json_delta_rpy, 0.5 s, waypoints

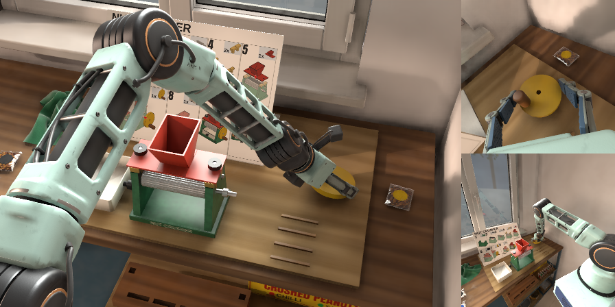R 740 -98 56, 63 -21 -75, -34 -94 -2, 99. Base. Camera -100 -344 948, 61 37 -70, 52 -85 0

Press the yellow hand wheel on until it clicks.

{"arm": {"position": {"x": -93.4, "y": 38.2, "z": 40.7}, "rotation": {"roll": 22.7, "pitch": 23.3, "yaw": -11.2}, "grip": 0.63}, "base": {"forward": 0.0, "left": -0.1, "turn_left": 0.0}}
